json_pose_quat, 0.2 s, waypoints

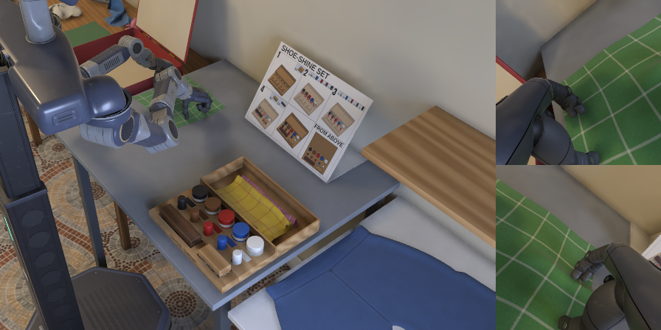R 558 189 15, 2 6 -100, 100 5 2, 53, tips 15 8 124, 24 74 125, 7 79 125, -10 40 66, -22 39 59. L 548 381 15, 2 -6 -100, -100 -6 -2, 53, tips 15 -7 124, 23 -73 125, 7 -78 125, -10 -40 66, -21 -39 59. Base. Camera -294 -1252 1290, 45 59 -67, 82 -58 4
{"right": {"position": [0.558, 0.189, 0.015], "rotation": [0.012, -0.688, -0.725, -0.028], "gripper": 0.053, "thumb": [0.015, 0.008, 0.124], "index": [0.024, 0.074, 0.125], "middle": [0.007, 0.079, 0.125], "ring": [-0.010, 0.040, 0.066], "little": [-0.022, 0.039, 0.059]}, "left": {"position": [0.548, 0.381, 0.015], "rotation": [0.013, 0.728, -0.685, 0.028], "gripper": 0.053, "thumb": [0.015, -0.007, 0.124], "index": [0.023, -0.073, 0.125], "middle": [0.007, -0.078, 0.125], "ring": [-0.010, -0.040, 0.066], "little": [-0.021, -0.039, 0.059]}, "base": [0.000, 0.000, 0.000]}

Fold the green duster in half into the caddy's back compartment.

{"right": {"position": [0.558, 0.188, 0.012], "rotation": [0.011, -0.688, -0.725, -0.027], "gripper": 0.048, "thumb": [0.015, 0.009, 0.124], "index": [0.024, 0.069, 0.125], "middle": [0.007, 0.074, 0.125], "little": [-0.021, 0.039, 0.059]}, "left": {"position": [0.548, 0.381, 0.011], "rotation": [0.013, 0.728, -0.685, 0.030], "gripper": 0.038, "thumb": [0.015, -0.009, 0.124], "index": [0.023, -0.069, 0.125], "middle": [0.007, -0.074, 0.125], "little": [-0.021, -0.039, 0.060]}}
